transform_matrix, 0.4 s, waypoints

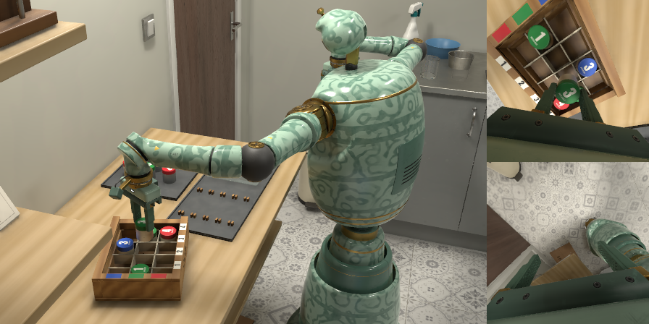R 341 -353 990, 0 0 -100, -100 8 0, 110. L 270 699 976, -1 0 -100, 100 -8 0, 43. Base. Camera -695 1464 1820, 56 -68 -48, -77 -64 1
right matrix: -0.078 -0.997 0.003 0.341 -0.997 0.078 0.000 -0.353 0.000 -0.003 -1.000 0.990; gripper: 0.110
left matrix: 0.085 0.996 -0.005 0.270 0.996 -0.085 -0.003 0.699 -0.003 -0.005 -1.000 0.976; gripper: 0.043
base: 0.000 0.000 0.000

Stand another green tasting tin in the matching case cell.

right matrix: -0.078 -0.997 0.002 0.341 -0.997 0.078 0.000 -0.353 0.000 -0.002 -1.000 0.990
left matrix: 0.090 0.996 0.001 0.270 0.996 -0.090 0.002 0.698 0.002 0.001 -1.000 0.933; gripper: 0.033
